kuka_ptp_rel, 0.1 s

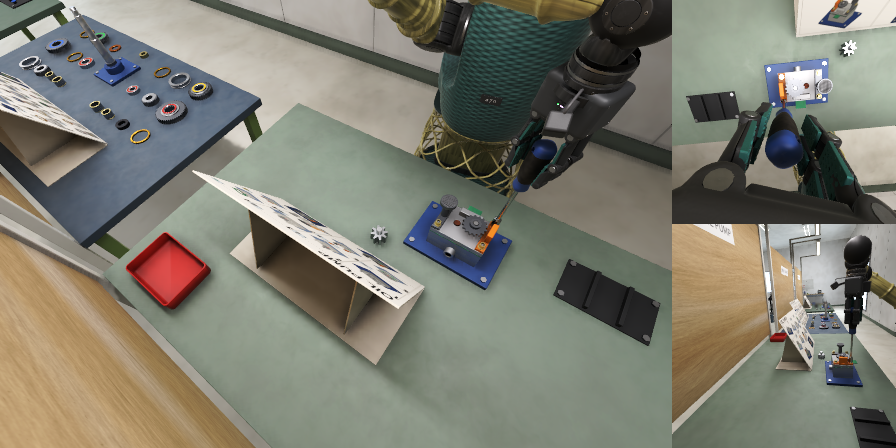R joints 130 17 78 87 -52 -93 -80, 682 86 275, 0 0 -100, -56 -83 0, 42. Torso joints 408. Base. Camera 1113 -22 674, -44 -29 -85, -43 90 -8

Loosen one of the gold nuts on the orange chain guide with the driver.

PTP_REL {A1 1.63, A2 -0.42, A3 -2.23, A4 -0.01, A5 1.74, A6 1.25, A7 10.68}
